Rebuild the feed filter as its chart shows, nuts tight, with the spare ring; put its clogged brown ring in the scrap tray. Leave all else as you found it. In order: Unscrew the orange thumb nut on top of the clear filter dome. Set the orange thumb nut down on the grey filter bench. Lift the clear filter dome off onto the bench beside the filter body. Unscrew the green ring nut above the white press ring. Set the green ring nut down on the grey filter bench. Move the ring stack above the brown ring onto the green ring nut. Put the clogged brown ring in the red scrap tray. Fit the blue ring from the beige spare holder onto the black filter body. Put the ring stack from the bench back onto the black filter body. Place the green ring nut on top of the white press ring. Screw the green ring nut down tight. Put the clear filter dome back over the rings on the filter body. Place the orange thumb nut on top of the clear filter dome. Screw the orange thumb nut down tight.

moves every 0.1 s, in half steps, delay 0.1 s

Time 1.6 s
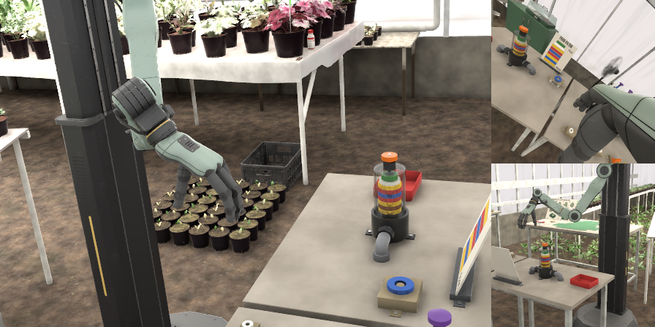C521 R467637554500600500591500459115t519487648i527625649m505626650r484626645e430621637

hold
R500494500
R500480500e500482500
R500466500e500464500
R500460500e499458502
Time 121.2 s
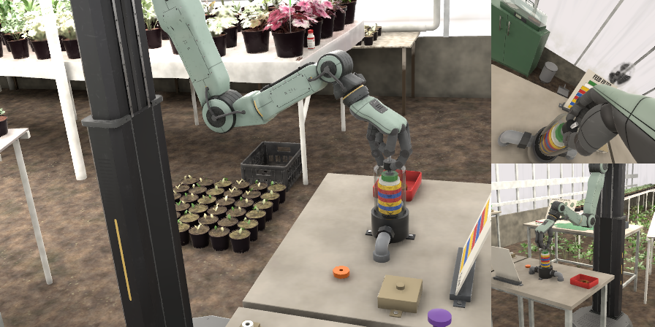C521 R573647614502600500579499439020t520536648i531576650m508575649r487551567e475623667

R500500500500502500500
R500500500i499501500
R500498500t500499500m500501500
Rt500497500i500503500m500503500
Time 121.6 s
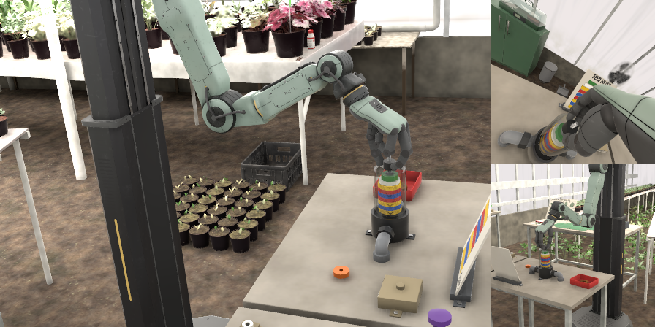C521 R573646614502600500578499438024t520534648i531578650m508576650r487551567e475622667

R500496500t500493500i500507500m500508500r500499503
R500484500t500491500i500510500m500511500r500498507
R498468499t500490500i500510500m500511500r500497508
R494460494500498500500t500490500i500510500m500511500r500499507
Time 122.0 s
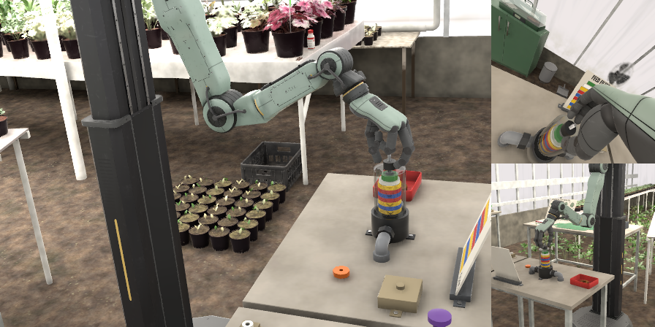C521 R573644614502600500578499438041t519526648i530586650m508586650r487549572e476622666

R487464486500492500500t500489500i500510500m500510500r500500505
R473488466500486500500t500489500i500511500m500511500
R459516450500480500500t500489500i500511500m500511500r500500502
R449542439502474501500
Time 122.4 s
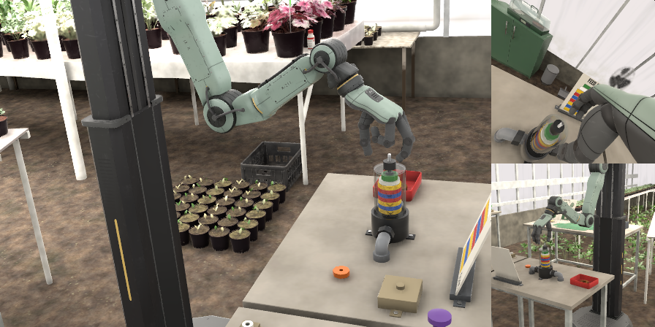C521 R569639609502600499583498444068t519512649i531600650m508600650r487549579e476622664

R446558437501472503500
R446566437499472502500
R449570439500474500500
R451570440500474500500
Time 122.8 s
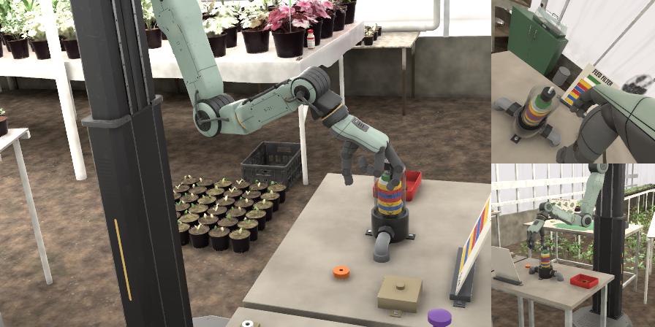C521 R557652595501600500593500463079t519507649i531605650m508605650r487549579e470623660

R451572440500474500500
R451572440498474499500
R450574442497474501500
R452570446499476502500
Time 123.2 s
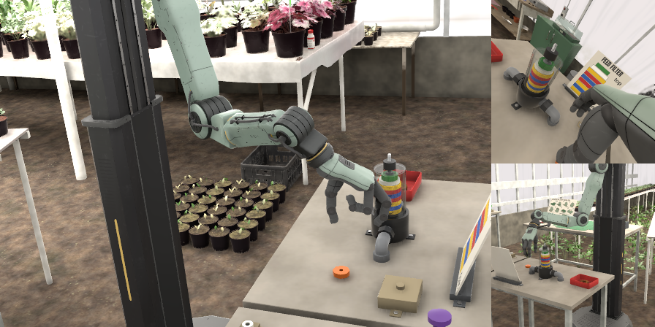C521 R546668582501600501599499483079t519507649i531605650m508605650r487549579e467622653

R458562451499478502500
R469546462497484501500
R480530475497490501500
R490514490
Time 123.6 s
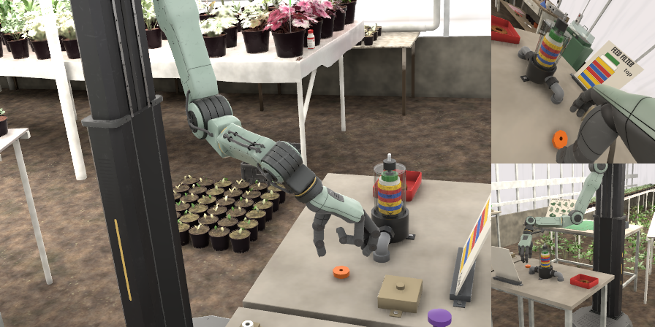C521 R538681572500600500600500498079t519507649i531605650m508605650r487549579e467618644

R497504498
R499498502500500500500
hold
R500502500t500504500m500498500
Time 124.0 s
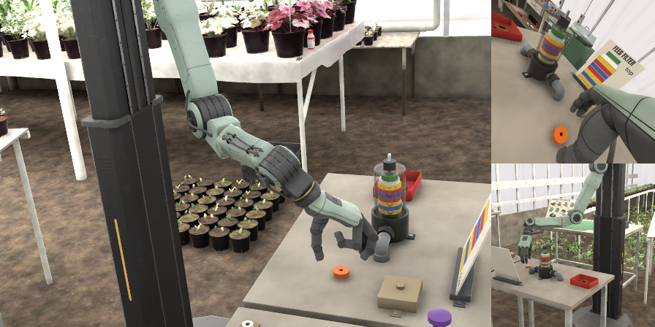C521 R537682572500600500600500499079t519507649i531605650m508605650r487549579e467618643

R500512500t500507500i500496500m500495500
R498522499t500510500i500493500m500492500
R497534501t500511500i500490500m500490500
R497544501t500511500i500489500m500489500
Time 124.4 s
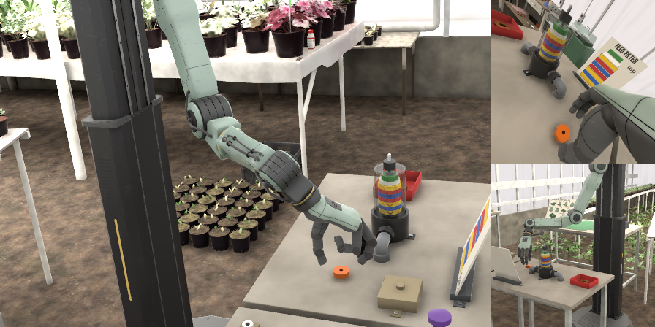C521 R537685571500600500600500499065t519515649i531600650m508599650r487549579e467618642

R497540501t500510500i500489500m500489500
R497526501t500509500i500489500m500489500
R500514500t500509500i500489500m500489500
R500504500t500508500i500494500m500495500
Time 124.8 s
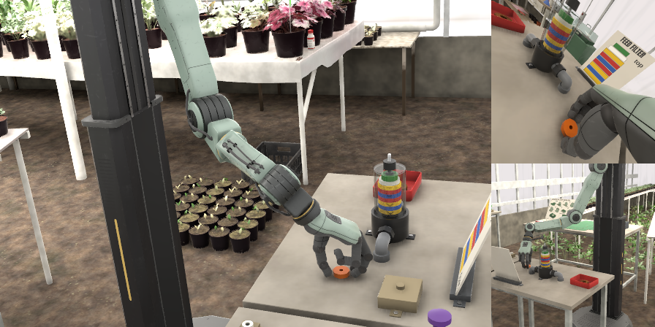C521 R536693572500600500600500499038t520528649i531585650m508584650r487549579e467617641

Rt500503500i500494500m500495500
Rt500503499i500496499m500497499
Rt501515496i499490497m500492497r500500497
R499498502t503527492i498487496m500489495
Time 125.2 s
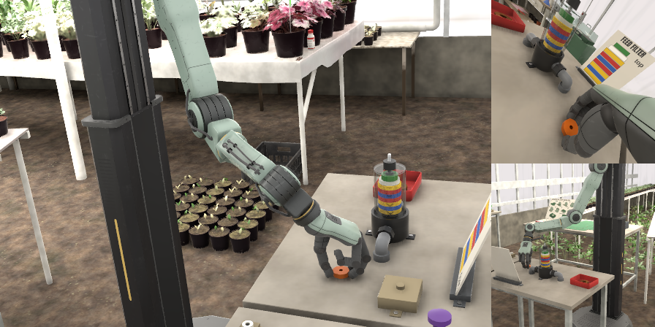C521 R536693572500600500600500499031t519530649i531580650m508580650r487549579e467617641

R500484500t503528491i498486496m499488495r500500496
R503466502t503530490i498484495m499487495r500500497
R511442513500494500500r500500497
R522426526500490500500i498483495r500500497
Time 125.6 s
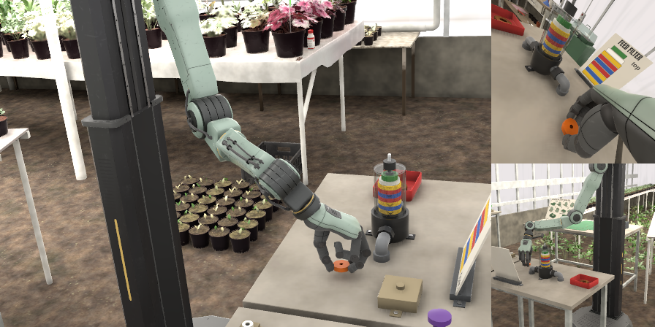C521 R537688572500600500600500499028t519532648i531580650m508579649r487549575e467618642

R534418537502486501500t504528491i498484495r500501497
R541416546502482501500t504526492i498485496m500488496r500501497
R543416547502480501500t503525492m500489496r500501497
R543418547502482501500t503524493i498486496r500501497
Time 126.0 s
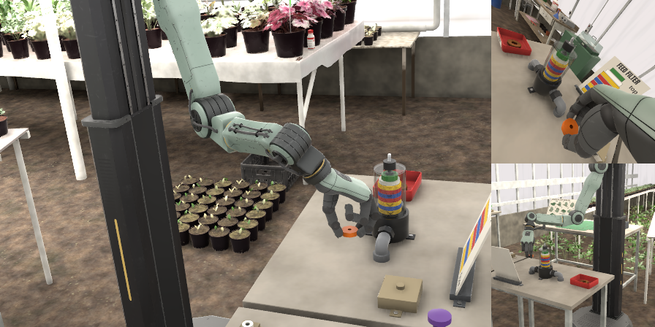C521 R544669581500600499599500511029t520532648i531580650m508579649r487550571e469618645

R543416547502482501500t503522494m500490497
R543414550502480501500t503521494i498487497r500501498
R545414551501480498500t502520494m500491497r500501499
R545420551503480499500t502520495i498488497
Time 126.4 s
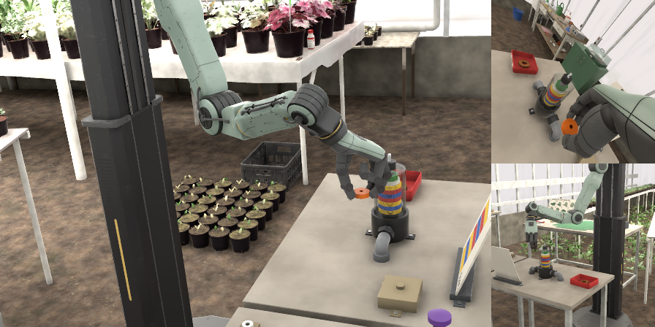C521 R553651591500600499597500525029t520532648i531580650m508579650r487551568e474617645

R549426555502478501500t502519495
R555436561502476501500m499492497
R558456565503476499500t502519495
R556476564503476499500i498489497
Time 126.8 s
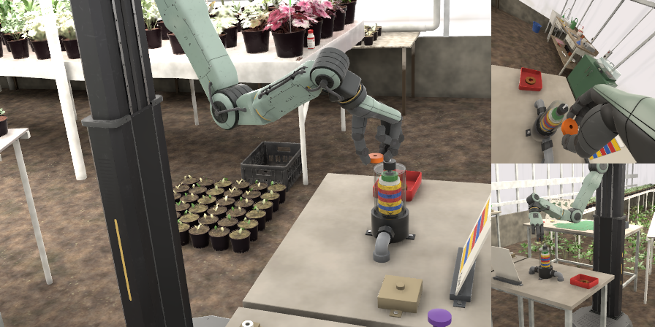C521 R565636604500600500591500541029t520531648i531580650m508579650r487551567e483613643

R545494551500480500500
R530504533500486500500
R512506516
R503502504
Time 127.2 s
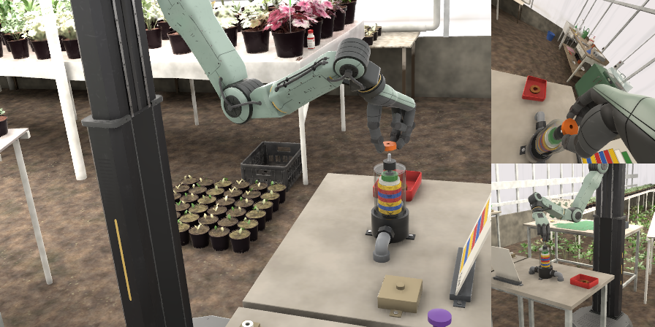C521 R573635614499600500585501553029t520531648i531580650m508579649r487551567e490610645

Rt502520494i498488496
hold
R500502500
R500512500t502524493i499486496m500490496
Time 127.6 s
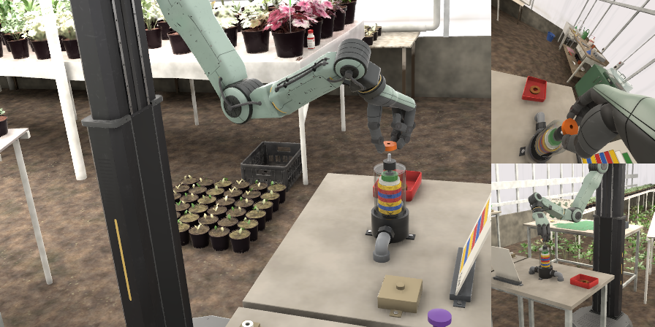C521 R573635614500600500585500552029t520531648i530580650m508579649r487551567e490610645

R501522498t503527492i498484496m500488496
R501526498t503528491
R500524500501506498500
R499514502500536500500t502526492
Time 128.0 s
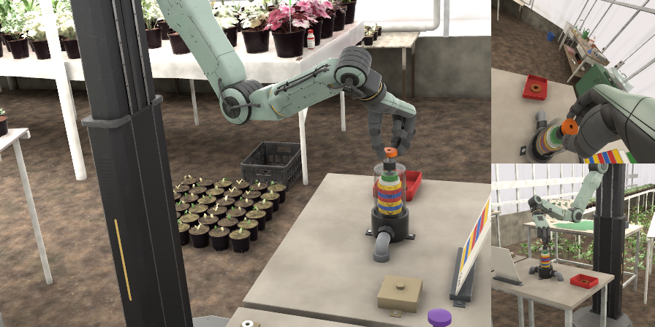C521 R573640614500600500585500552029t520532648i530580650m508578650r487551567e489611645

R499504502500566500500
R499500502498578499500t502523493i499486496m500490496
R500500500498580499500t503522494i499488496m500491496
R500500500500578500500t503520495i498488497m500492497
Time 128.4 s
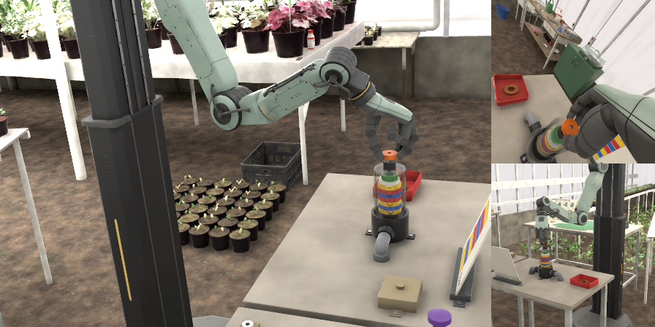C521 R573641614500600500600500506029t519531648i531580650m508578650r487551567e482617653

R500500500500556500500t503519495i498489497
R500500500498524499500
hold
Rt504521495
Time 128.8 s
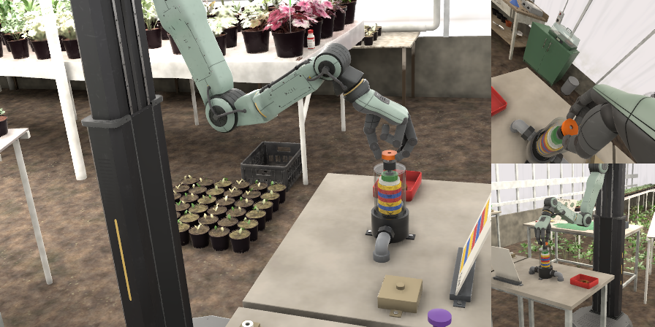C521 R573641614501600500596499474029t519531648i531580650m508578649r487551567e478620660

Rt504520495
R502500501499500502500t501510498i499495499m500496499
R502500501499498502500t499500500i499500500m500501500
Ri500501500
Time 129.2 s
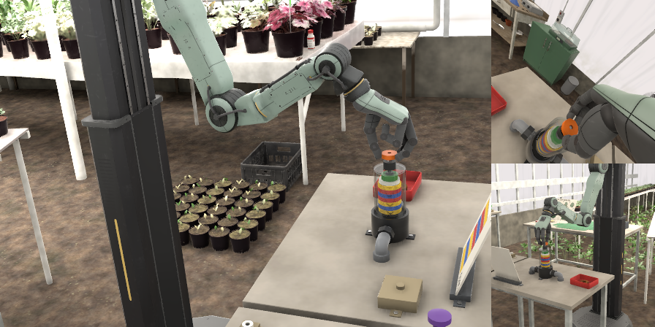C521 R573641614500600500597500474030t519530649i531580650m508579650r487551567e478620660

R500500500500502500500t500500499m500501500
Rt500500499i500501500m500501500
Rt500499500i500502500m500502500
R500502500t500495500i500506500m500506500r500499501
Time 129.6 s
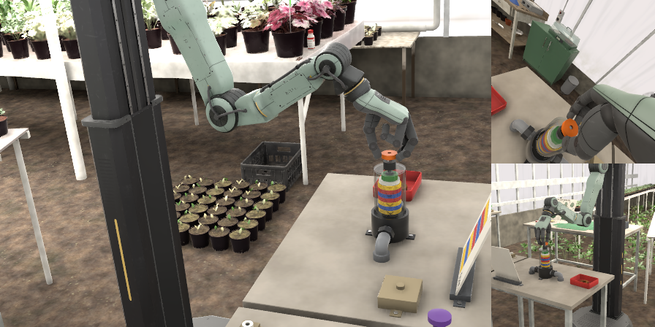C521 R573641614500600500596500474034t519528648i531582650m508580650r487551567e478620660

R500504500t501491501i500509500m500509500r500498506
R507504508t501490500i500510500m500511500r500497508
R520502522t501490500i500510500m500511500r500498508
R534500526t500490500i500510500m500511500r500499506
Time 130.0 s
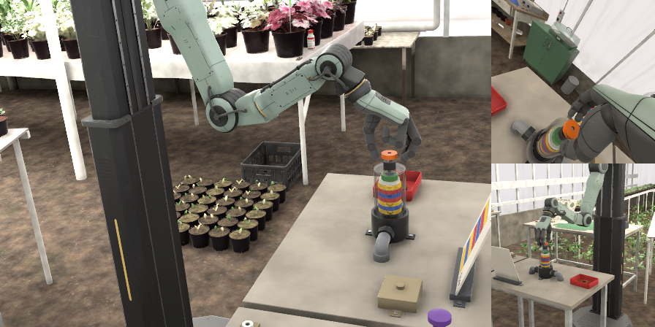C521 R574641615500600500596500474054t519519649i531592650m508591650r487549574e478620661

R543500517t500490500i500510500m500511500r500500504
R550500501500498500500t500489500i500511500m500511500
R555500483501494498500t500490500i500510500m500510500
R548500476501492498500t500494500
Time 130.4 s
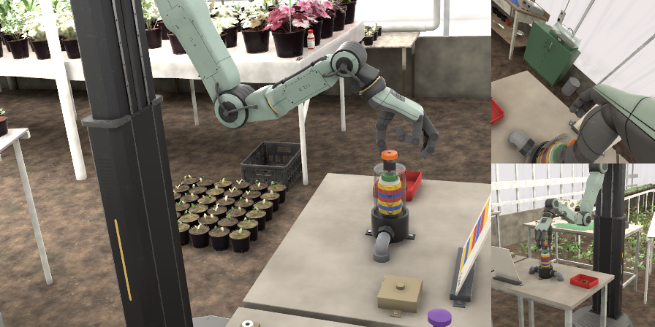C521 R585642617500600500597500475083t520504649i531606650m508606650r487548579e484618660

R535500474500490500500t498501500
R520500468498490499500t493504500
R505500462499490497500t490504500
R488502461498488499500t487502500
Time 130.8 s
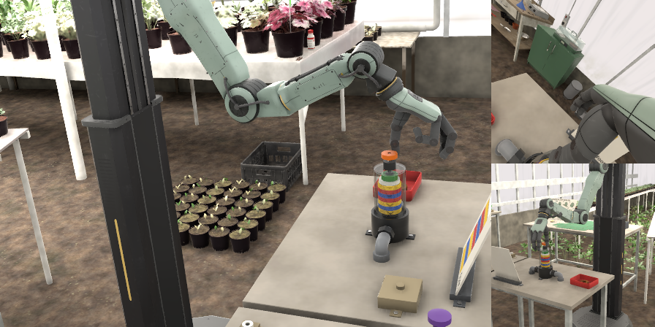C521 R592641613500600500598500481089t531502649i531610650m508610650r487548579e491613655

R471504465498486499500t485497500
R459506479500488500500t485490499
R455504502500488500500t491487498
R464500523500488500500t497488498
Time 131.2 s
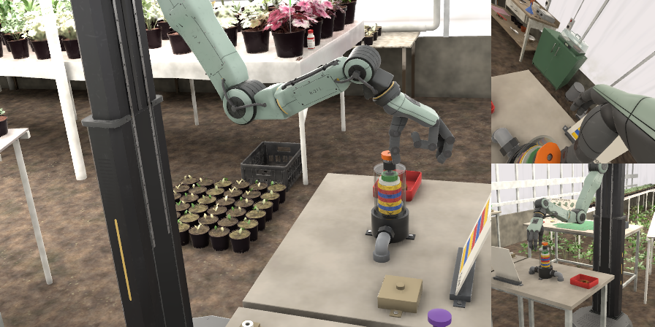C521 R587642607500600500599500488086t513505649i531610650m508610650r487548579e490613652

R478500536500490500500t504496500
R495502538500490500500t507501501
R508502539502490501500t509504501
R520502534502492501500t510507502
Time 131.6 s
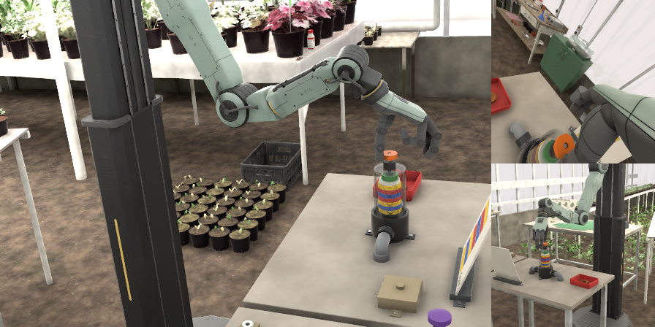C521 R583642614500600499600500497097t512495647i531610650m508610650r487548579e486616655

R534500529500492500500t510510502
R543500513500490500500t505513502
R540502490500490500500t500514501
R527502472501490498500t496511501
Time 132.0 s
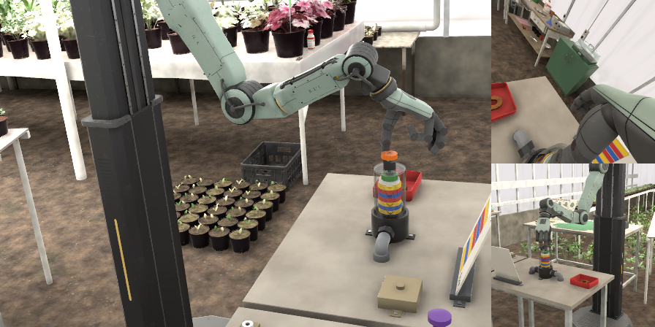C521 R589642619499600500600501504092t527500649i531610650m508610650r487548579e489614655

R510500462501490498500t493506500
R494500462499490497500t491501500
R479500468498490499500t489495499
R468502480500490500500t490489499
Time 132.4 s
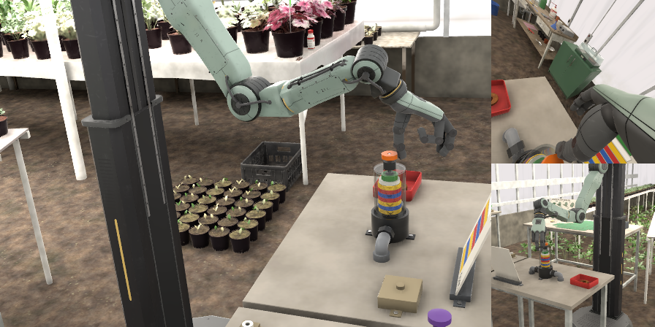C521 R591642613500600500599500511075t523516649i531610650m508610650r487548579e493611651

R460504494502490501500t495485499
R463504513500490500500t500484499
R470500529500490500500t504486499
R482500540502492501500t507490499
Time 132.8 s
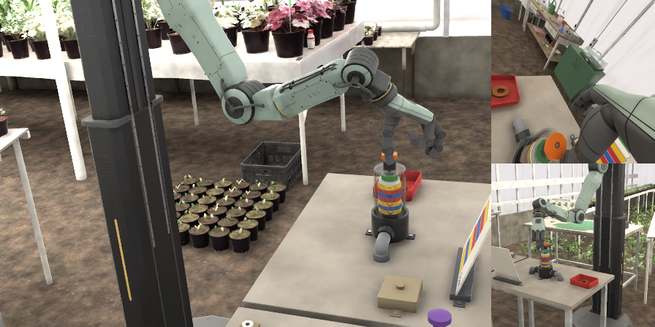C521 R584642612500600500598500518089t511502648i531610650m508610650r487548579e490612650

R498500545500492500500t509496500
R512502539500492500500t509500501
R528500532502492501500t508505501
R535500515502490501500t503508501
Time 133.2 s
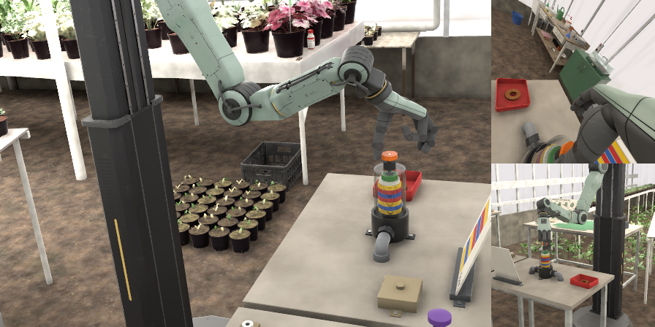C521 R583642621500600500597500525100t521492647i531610650m508610650r487548579e488614653

R538500498500490500500t499509501
R531500481498490499500t494509501
R519500467500490500500t492507501
R503500458501490498500t490505501
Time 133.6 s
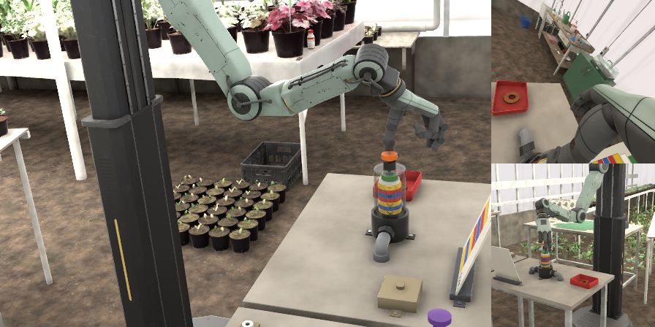C521 R590642622499600500595501531089t534502648i531610650m508610650r487548579e494611652

R488504456501488498500t487498500
R471506465500488500500t484490499
R458506481500488500500t484483498
R454504504500488500500t492480498
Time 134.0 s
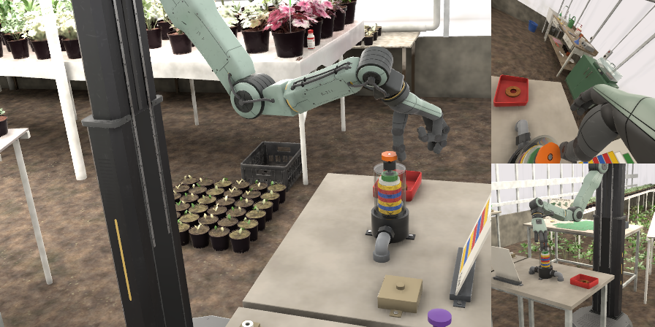C521 R588642615500600500592500538077t515514649i531610650m508610650r487548579e495608647

R461502524500490500500t498485498
R477500537500490500500t503491499
R493502542500490500500t505496500
R509500537500490500500t506500501
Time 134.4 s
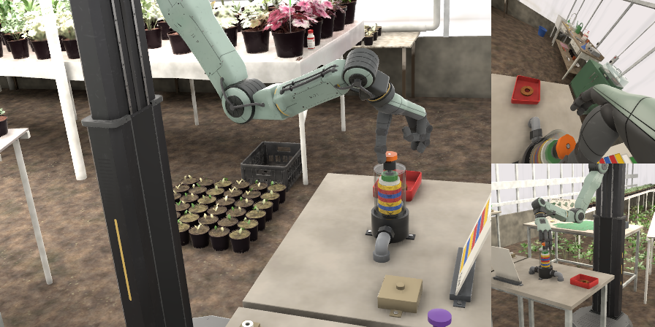C521 R581642620500600500589500546098t511494646i531610650m508610650r487548579e491612649

R523500533500492500500t507505502
R534500521500492500500t504509502
R540502506500490500500t500513502
R539502488501488498500t495515501
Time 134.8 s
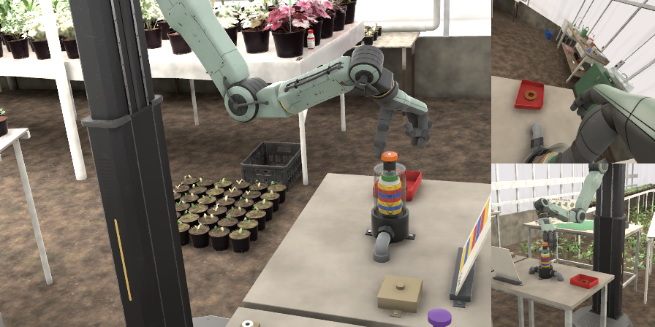C521 R584642626499600500586501551101t527490647i531610650m508610650r487548579e492611651

R529502468501488498500t491514501
R513502457501488498500t489509501
R495504456501488498500t486499500
R483504453t486491499
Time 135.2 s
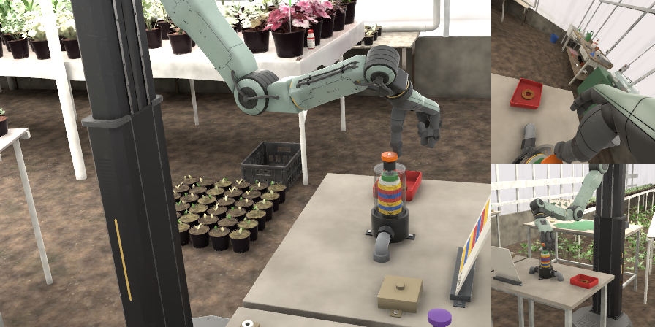C521 R590642622500600500582500557075t525516649i531610650m508610650r487548579e498606647

R480502454500496500500t489485499
R485500469t495485499
R497498489t503494500
Rt506498500
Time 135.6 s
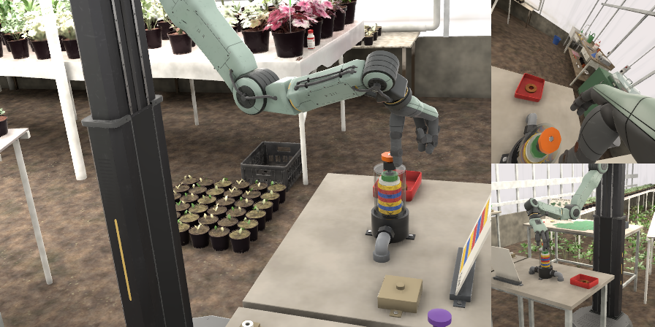C521 R586642614500600500580500559090t512502648i531610650m508610650r487548579e498604642

Rt506501500
hold
hold
R481500513
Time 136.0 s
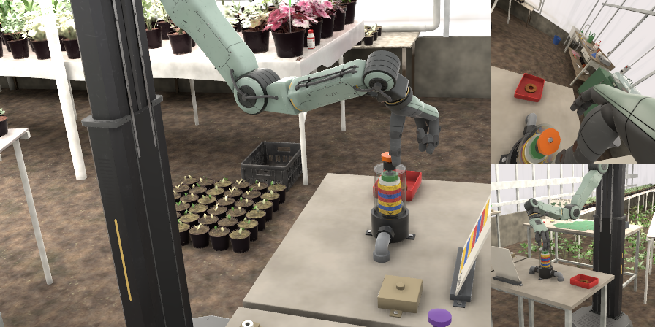C521 R587642614500600500580500560089t519502648i531610650m508610650r487548579e498604642

R468500528
R468502532
R475500532t504500501
R488500534t507503501
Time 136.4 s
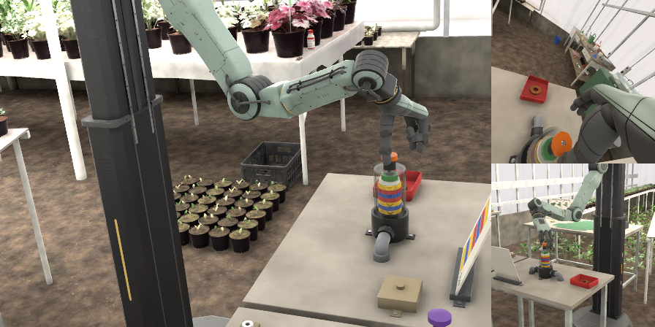C521 R581642618500600500580500560093t514498648i531610650m508610650r487548579e494608646

R500500537t507506502
R513500535t506509502
R523502529t502511501
R528500527t500511501
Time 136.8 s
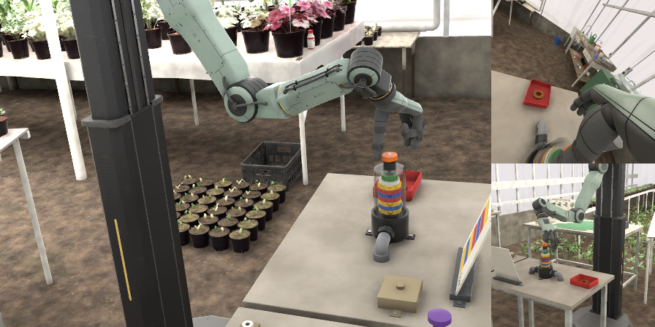C521 R580642626500600500580500559095t524496649i531610650m508610650r487548579e492611650

R528500527t497510501
R517500519t496505500
Rt497498500
Rt498495499
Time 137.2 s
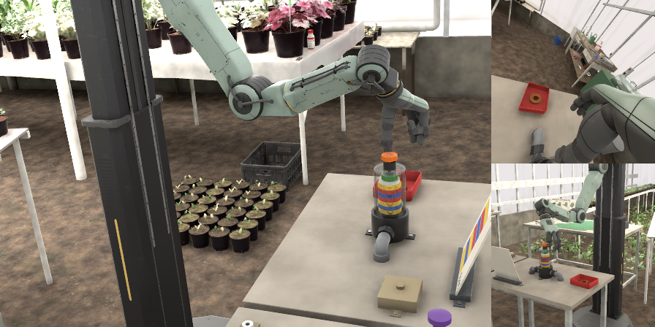C521 R585642630500600500580500560084t521507649i531610650m508610650r487548579e494611652

hold
R496500500t499500500m500498500
R474500497t499505500i500497499m500495500
R452500491t499509500i500493499m500492500
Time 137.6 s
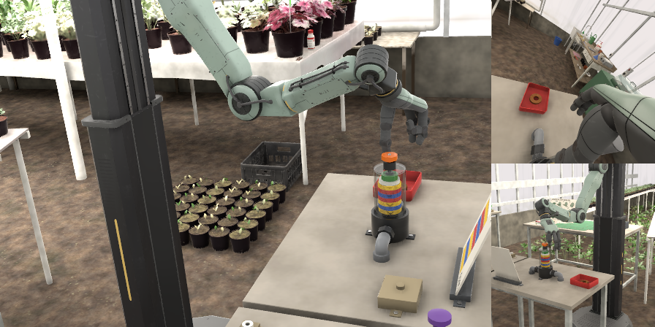C521 R584642630500600500580500560087t520503649i531610650m508609650r487548579e494611652

R449500472t500511500i500491500m500490500
R461500451t500511500i500490500m500489500
R477500430t500510500i500490500m500489500
R490502423t500510500i500489500m500489500
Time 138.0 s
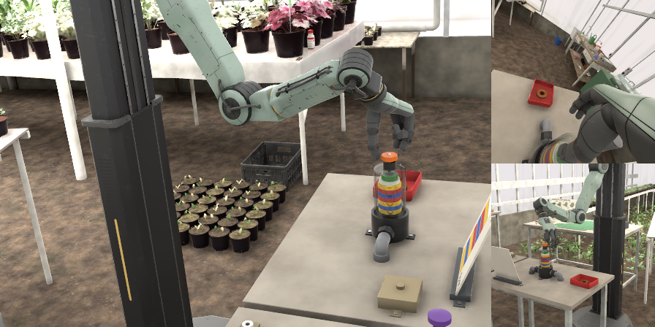C521 R574642622500600500580500560062t520516649i531598650m508596650r487548579e488613650

R496500450t500509500i500489500m500489500
Rt500509500i500489500m500489500
Rt500509500i500490500m500495500
Rt500508500i500495500m500495500
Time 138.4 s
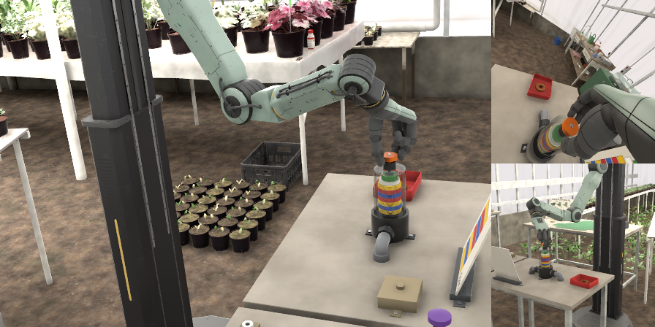C521 R573642613500600500580500560037t520527649i531584650m508582650r487548579e490610645

Rt500503500i499500500m500496500
Rt501504499i499497499m500497499
Rt502516496i499491498m499493497r500501497
R500502500500506500500t502521494i499489497m499491496r500500496
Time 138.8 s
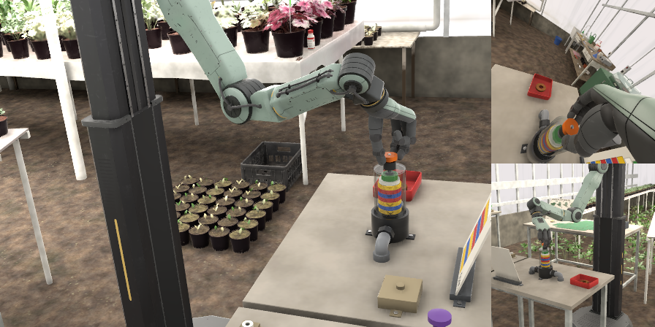C521 R573642614500600500580500560031t520531649i530582650m508581650r487548579e490610645

R500500500500536500500
R500500500500568500500t502521493i499489497m500490496r500500497
R500500500498582499500t502523493i499488497r500500497
R500500500498580499500t502526492i498487497m500488496r500500497
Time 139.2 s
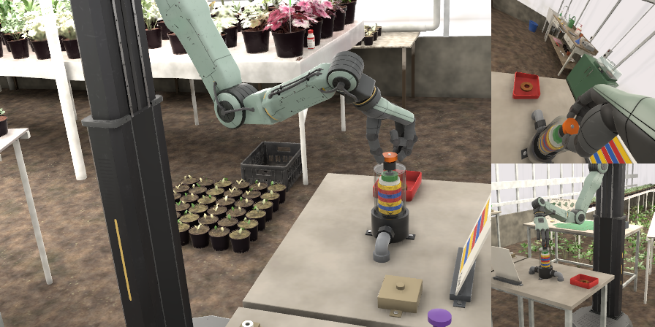C521 R573642614500600500596500529029t520532648i531580649m508580649r487549574e485614650

R500500500500576500500t502527491i498486496m499487495r500501497
R501500498500574500500r500501497
R501500498498574499500r500501497
R501500498498572499500r500501497
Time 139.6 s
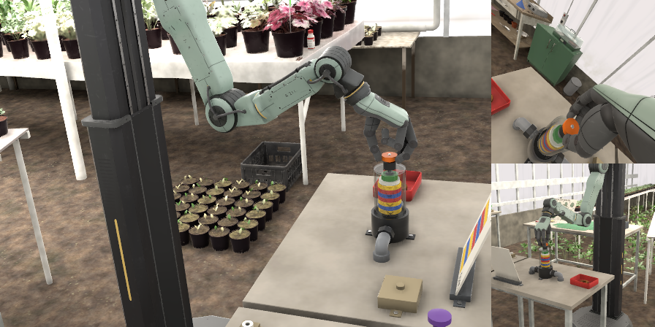C521 R573643614500600501596500471028t519532648i531580649m508579649r487550571e478620660

R501500498500572500500i498487497m500489496
R501500498499572502500t503526492i498488497r500501498
R501500498499572502500
R501500498499572502500t505524493i498489497m499489496r500501499
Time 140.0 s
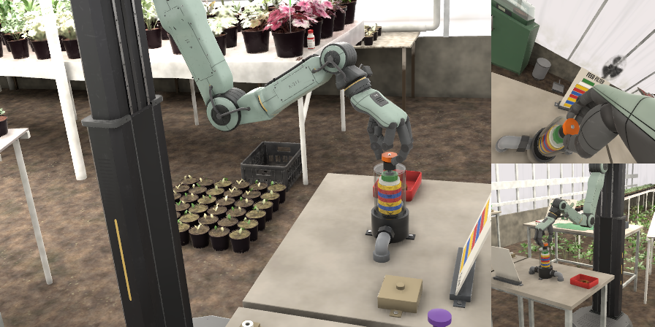C521 R573642614500600500566500425028t517532648i532579650m508580649r487551568e478621666

R500500496499574502500t506522493i498490497m499490496
R500500496499578502500t508521494i498491497
R499500497500582500500t509520495i498492498m500491497
R501498498502586501500t511522494
